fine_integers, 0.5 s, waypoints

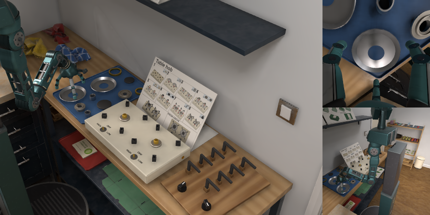R 382 131 52, 0 -1 -100, -98 -18 0, 148, tips 0 -84 153, 73 42 153, -73 42 153. Base. Camera -404 -1516 1343, 51 59 -63, 76 -66 0
38166,13127,5205,24037,-20137,60,14780,0,-8418,15253,7273,4199,15259,-7272,4199,15259,0,0,0

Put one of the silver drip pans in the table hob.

38241,13207,2001,24052,-20199,47,14780,0,-8412,15255,7268,4196,15261,-7268,4196,15261,7,0,0
